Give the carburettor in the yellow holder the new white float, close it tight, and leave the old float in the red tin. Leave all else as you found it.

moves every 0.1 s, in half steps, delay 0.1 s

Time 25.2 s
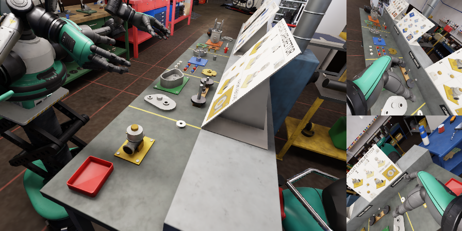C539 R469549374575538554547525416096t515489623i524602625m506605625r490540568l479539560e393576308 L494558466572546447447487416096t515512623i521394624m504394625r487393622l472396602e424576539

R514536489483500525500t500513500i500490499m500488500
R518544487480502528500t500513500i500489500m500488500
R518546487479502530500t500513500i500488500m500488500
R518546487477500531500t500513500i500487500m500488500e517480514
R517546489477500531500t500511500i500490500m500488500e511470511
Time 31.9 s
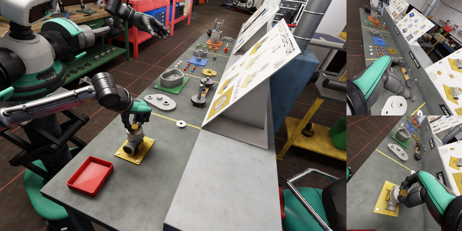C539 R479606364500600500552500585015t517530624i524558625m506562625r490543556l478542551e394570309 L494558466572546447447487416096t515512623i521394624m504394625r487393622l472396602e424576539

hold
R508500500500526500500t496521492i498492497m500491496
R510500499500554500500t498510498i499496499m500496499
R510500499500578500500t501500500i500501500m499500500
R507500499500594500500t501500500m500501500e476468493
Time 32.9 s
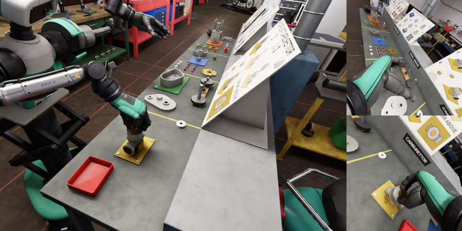C539 R481606364500600501599500485024t517525624i524563625m506567625r490543556l478542551e391561309 L494558466572546447447487416096t515512623i521394624m504394625r487393622l472396602e424576539

R501498501497614500500t499498500i499507500r500498507l500499504e569460567
R500502500499616501500t499500500r500500504l500499503
R501500499497616500500t499501500e570480579
R482498501497586500500t499501500r500500502l501500502e545480560
R452496503499542501500r500500502l501500502e501472518
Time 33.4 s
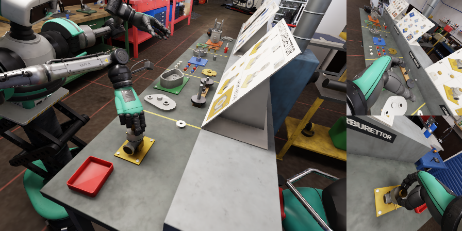C539 R480606364501600501536500407033t515522624i523571625m506570625r490541563l478539556e409553328 L495558466572546447447487416096t515512623i521394624m504394625r487393622l472396602e424576539

R453498510499512501500r500500502e487478499
R482498521r500500502l500500502e504488513
R523500531
R554502531i500496499r500499501l500500502
R564500516i501491499r500499501
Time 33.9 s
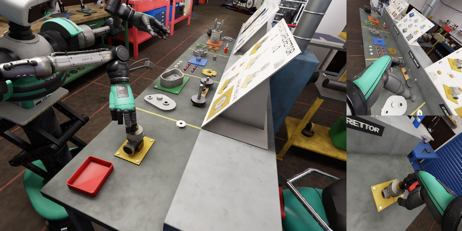C539 R477606367500600500530500405038t515523624i523580626m506571625r490541565l478539559e409550330 L494558465572546447447487416096t515512623i521394624m504394625r487393622l472396602e424576539

R557500495i501489499
R531500469i500497500m501492498
R502500448i500501500
R473500445m501500500e465494456
R451498459
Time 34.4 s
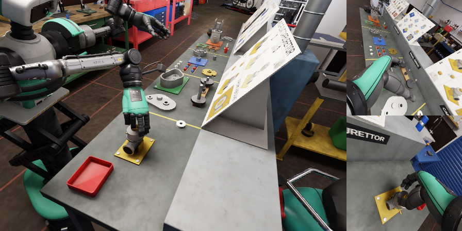C539 R484606360500600500532500405035t519520625i524570625m506570625r490540566l478539560e410551330 L494558466572546447447487416096t515512623i521394624m504394625r487393622l472396602e424576539

R441498494m500501501
R439500529t490507499
R462498544t489512498
R493498544t497503500
R527500538t499500500
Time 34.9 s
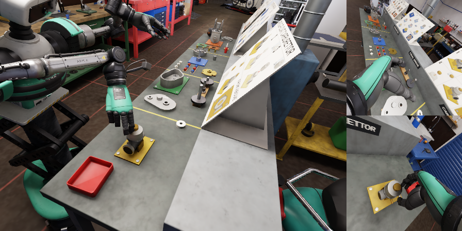C539 R473605365501600500531500405032t514524624i524571625m506571626r490540566l478539560e406550327 L494558466572546447447487416096t515512623i521394624m504394625r487393622l472396602e424576539

R554500531e535500547
R562500517i501492500e528500540
R557500495i500490499m501496499
R533500468i500497500m501491498
R502500445i500501500m500497499
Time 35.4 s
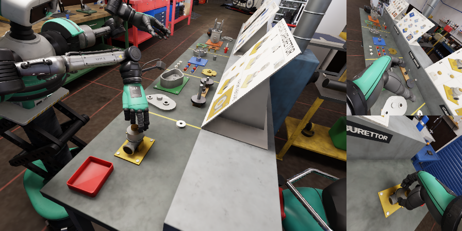C539 R486606367500600500531500405033t515523624i524569625m506572626r490540566l478539560e413551335 L494558466572546447447487416096t515512623i521394624m504394625r487393622l472396602e424576539

R472500446
R451498462i500501500m500501500
R441498494
R439500529t490506500e486488491
R462498544t489511499
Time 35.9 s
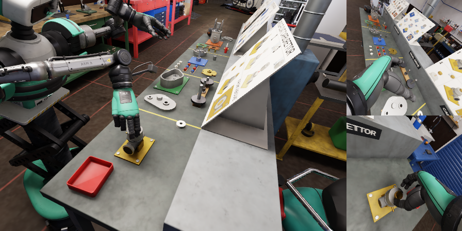C539 R475606362501600500531500405035t517520624i524571625m506571625r490540566l478539560e406550326 L495558466572546447447486416096t515512623i521394624m504394625r487393622l472396602e424576539

R493498544t497503500
R527502538t499501500
R554500531t502499500
R564500516i501492499
R557498495i500489499
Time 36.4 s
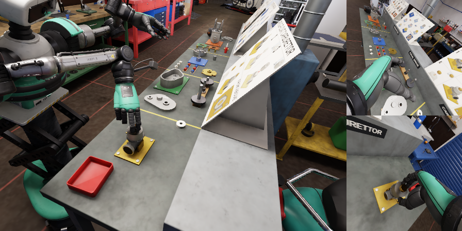C539 R482606368500600500531500405037t515523624i524572625m506578627r490540566l478539560e412551334 L494558465572546447447487416096t515512623i521394624m504394625r487393622l472396602e424576539

R531498469i500497499m501492498e499504496
R503500446i500501500e480500472
R473500445i500502500m500499500e466494457
R452496460
R439498496t496502500m500501501
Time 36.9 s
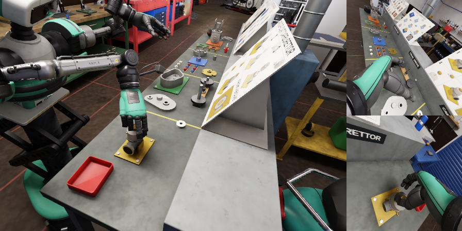C539 R483605360501600500532500405036t523519625i524571625m507570625r490540566l478539560e410551330 L495558466572546447447487416096t515512623i521394624m504394625r487393622l472396602e424576539

R439500529t490505500m500501500
R462498544t488510499
R493498544t496504499
R527502538t498501500
R554500531
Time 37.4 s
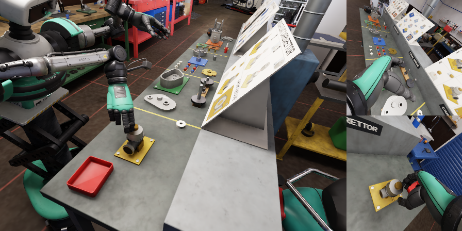C539 R475605366500600499531499405035t514524624i523578626m507571625r490540566l478539560e409550330 L494558465572546447447487416096t515512623i521394624m504394625r487393622l472396602e424576539

R562500517t501499500i501492499e530500541
R557500495i500490499e517504523
R533498468i500497500m500491499e499502496
R502500445i500500501m500497499
R473496445m500499500
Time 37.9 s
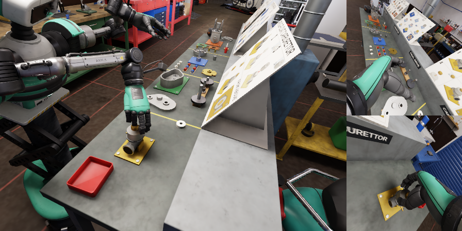C539 R486605363500600500531500405032t515523624i524570625m506570625r490540566l478539560e411550333 L495558467572546447447486416096t515512623i521394624m504394625r487393622l472396602e424575539

R449502460i500501500m500501500
R442500496
R439500529t487506500
R460498545t488511499
R491498545t497503500
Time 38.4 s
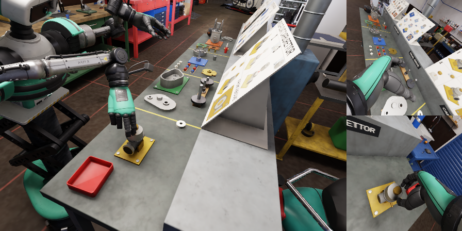C539 R474605364501600500531500405033t515523624i524571625m506571625r490540566l478539560e406550327 L494558466572546447447487416096t515512623i521394624m504394625r487393622l472396602e424575539

R527500538t500501500e527494538
R554500531t501499500
R564500516t501499500i501492499
R557498495t501499500i500489499
R533500468i500497500m501492498
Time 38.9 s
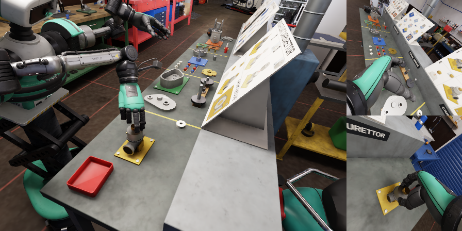C539 R485605368499600500531500405033t515523624i524570625m506573626r490540566l478539560e413551335 L494558466572546447447487416096t515512623i521394624m504394625r487393622l472396602e425576539

R503498446i500501500
R478500460i500502500m500499500
R463500500e482490482
R467500521t497501500m500501501
R482498515t494501500
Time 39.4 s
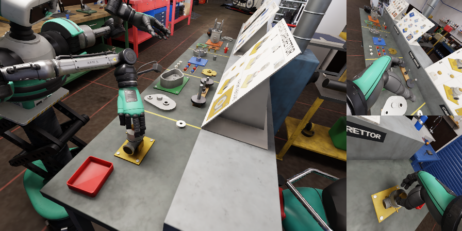C539 R481605363500600500532500405033t516522625i524571625m507570625r490540566l478539560e409550330 L494558466572546447447487416096t515512623i521394624m504394625r487393622l472396602e424575539

R494500506t498501500
hold
Rt501501500m500499500
Rt501506500i500496500m500494500
hold
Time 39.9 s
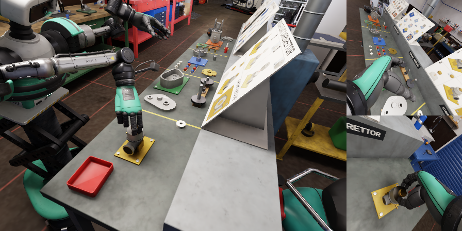C539 R480605364500600500531500405032t515523625i524571625m507571626r490540566l478539560e409550330 L494558466572546447447487416096t515512623i521394624m504394625r487393622l472396602e424575539

Rt500505500i500496500m500494500
Rt499500500i500495500m500494500
Rm500494500
Ri500495500m500499499
Ri500495500
Rt500501500i500495500
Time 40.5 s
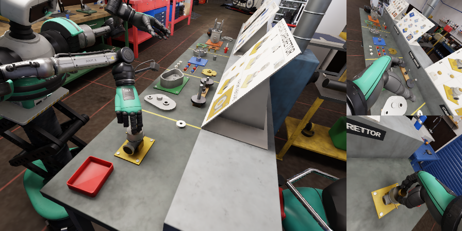C539 R480605364500600500531500405021t515526625i524563625m507562626r490540566l478539560e409550330 L494558466572546447447487416096t515512623i521394624m504394625r487393622l472396602e424575539

Rt500503500i500499500m500498500
Rt501508498i499498499m499496499r500500499l501500499
Rt501513497i499496498m499494498r500500497l501500497
Rt501511497
R500500500500486500500t501511497i499494498m500494498r500500497
R499500499500462500500r500500497l501501497
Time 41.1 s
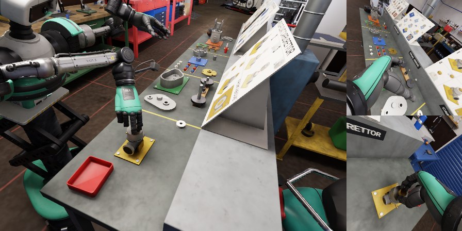C539 R480605364500600500532500405018t515529624i524561625m506562625r490540564l479539557e409550330 L494558466572546447447487416096t515512623i521394624m504394625r487393622l472396602e424575539

R499500499501430501500
R499500501501406501500t499510497r500500497e441512435
R499500501503392500500t499511497r500500497l500500498
R499500501503386500500t499512497i499494498m500494498l500500498e428532430
R497500500501386499500t499514497i499493498m500493498r500501497l500500498
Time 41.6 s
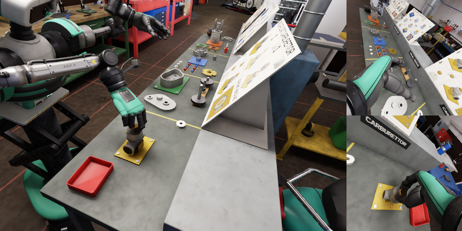C539 R480605364499600500588501452018t516529624i524561625m506562625r490540559l479540554e395555314 L494558466572546447447487416096t515512623i521394624m504394625r487393622l472396602e424576539

R497500500501388499500t499514496m500493497l500501498
R497500500503392500500m500492497e463538469
R500500500503398500500r500501499
R500500500503400500500i499492498l500501499
R501500499503396500500e525548503
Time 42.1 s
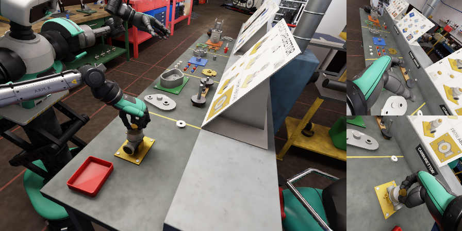C539 R480605364499600499593501536017t515529624i524561625m507562625r490541557l478541551e388562308 L494558466572546447447487416096t515512623i521394624m504394625r487393622l472396602e424576539

R501500499503402500500r499501499
R501496499503438500500
R500494500
R500494500
hold
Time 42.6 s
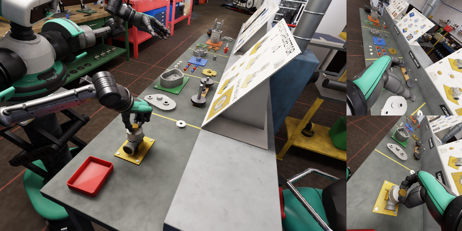C539 R480605364500600500553500585017t515529624i525561626m507561625r490542556l478542551e394569309 L494558466572546447447487416096t515512623i521394624m504394625r487393622l472396602e424576539

hold
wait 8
R500496500500502500500m499494497r500501500
R500498500500516500500t499507499i499497499m500497499
R500500500500534500500t500499500i500501500m501500500r500499500
R500502500500562500500m500501500r500499500
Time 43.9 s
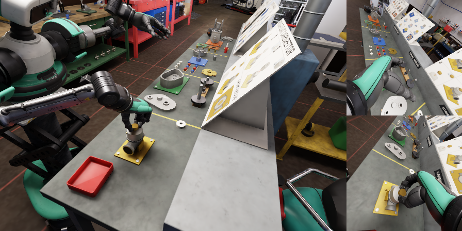C539 R480605364500600500562500578019t515527625i524561626m507562626r490543556l478542551e392569309 L494558466572546447447487416096t515512623i521394624m504394625r487393622l472396602e424576539

R499502499500584500500t500499500i500502500m500502500e469472489
R497500500500596500500t501499500i500502500m500502500
R497498503499598499500t501497500i500504500m500503500
R500500503497598500500t500496500i500508500m500506500r500499502l500499501
R501502501499598501500t500498500i499506500r500499506l501498505e532466527
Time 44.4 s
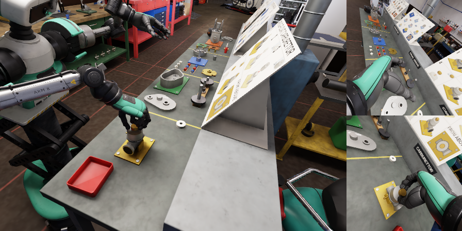C539 R480605364500600501599500516025t516525625i525565626m507565626r490542556l478542551e388563307 L494558466572546447447487416096t515512623i521394624m504394625r487393622l472396602e424576539

R500500500499598501500l500499504
R499500499497600500500l501499506e555462550
R499500499497600500500r500500502
R500500500497600500500r500500502l501499504
R500500500499598501500r500500502l500500502e565484568
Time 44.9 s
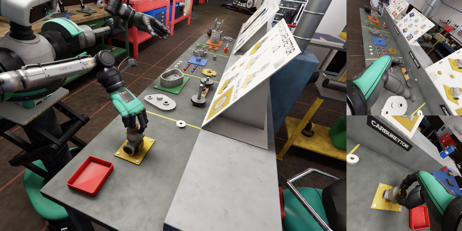C539 R480605364501600501569500427031t515523625i524570626m507570626r490541563l479539558e402554320 L494558466572546447447487416096t515512623i521394624m504394625r487393622l472396602e424576539

R500500500497592503500r500500502
R499500501497560503500r500500502l500500501
hold
hold
hold
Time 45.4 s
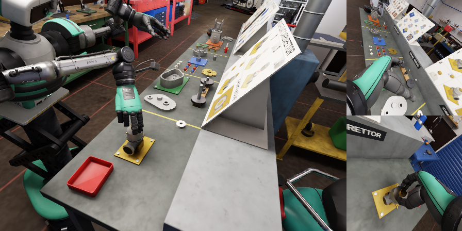C539 R480605364501600500532500405031t515523625i524570626m507570626r490540566l478539560e410553329 L494558466572546447447487416096t515512623i521394624m504394625r487393622l472396602e424576539

hold
hold
Rt500506500i500494500m499494500
hold
Rt500506500i500494500m500494500
Rt499500500i500493500m500494500
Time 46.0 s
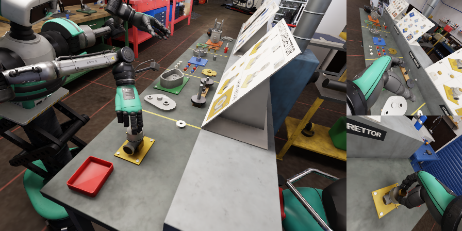C539 R480605364500600500532500405022t515528625i524565626m506565626r490541566l478539560e410553329 L494558466572546447447487416096t515512623i521394624m504394625r487393622l472396602e424576539

Ri500494500m500494500
Ri500493499m500499499
Rt500508498i499498499m500497498l500500499
Rt501514496i499497498m500495497r500500498l501500497
Rt501516496i499496498m500493498r500500497
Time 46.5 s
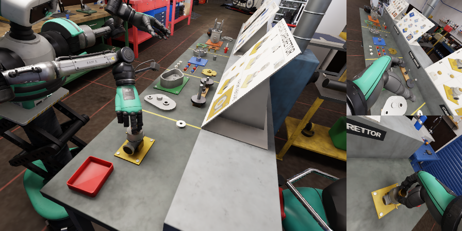C539 R480605364500600500532500405019t515527625i524561626m506563626r490541566l478539559e410553329 L494558466572546447447487416096t515512623i521394624m504394625r487393622l472396602e424576539

Rt501512497m500494498
R499498499500488500500r500500497l501500497
R499498499500464500500r500500497e475492474
R499500499503434500500
R499500501503408500500r500500497l500500498
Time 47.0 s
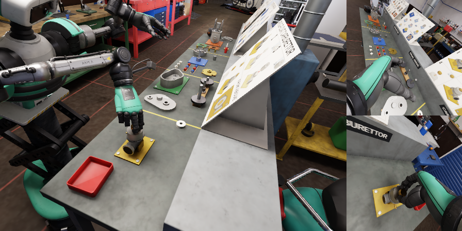C539 R480605364500600500554500416018t516529624i524561625m507562626r490540561l479539555e406553325 L494558466572546447447487416096t515512623i521394624m504394625r487393622l472396602e424576539

R499500501503392500500t500512497i499494498l500500498e432524429
R499500501500386500500t500514496m499493497r500501497
R499500501501388499500t500515496i498493498m499492497l500501498
R497500500503390500500r500501498e446538457
R499500499503392500500r500501498
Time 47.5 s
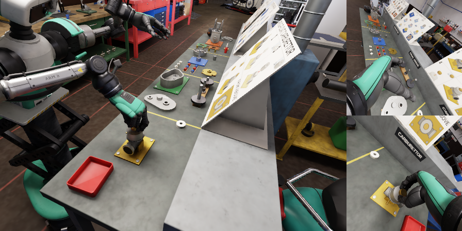C539 R480605364499600500600501498017t517530624i524561625m506562626r490541557l479540552e390560309 L494558466572546447447487416096t515512623i521394624m504394625r487393622l472396602e424576539

R500500500501394499500t499514496l500501499
R500500500503396500500
R501500499503396500500r499502499
R501500499503402500500
R501496499503436500500
